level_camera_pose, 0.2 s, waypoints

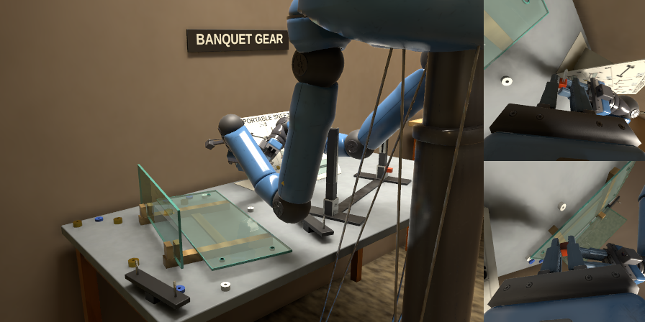R 45 420 1465, -50 58 -64, 29 -59 -75, 16. L -3 384 1432, 15 70 69, 26 -71 66, 26. Base. Camera 532, -1 25 97, 100 2 0
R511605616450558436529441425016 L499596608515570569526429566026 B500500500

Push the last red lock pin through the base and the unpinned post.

R511605616450558436529441425000 L499593605515570569525429566026
